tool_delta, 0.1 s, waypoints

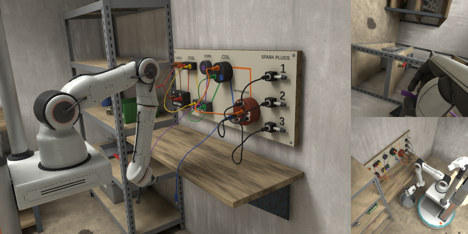R -171 681 1427, 49 48 73, -82 -2 57, 6, tips 25 46 155, 26 83 157, 9 62 105, -14 57 94, -30 56 85. Base. Camera 1315, -2 26 97, 100 7 0

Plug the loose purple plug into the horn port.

R501500499499500500495t500506500i501492500m500499501r500500499l500500500 B500500500
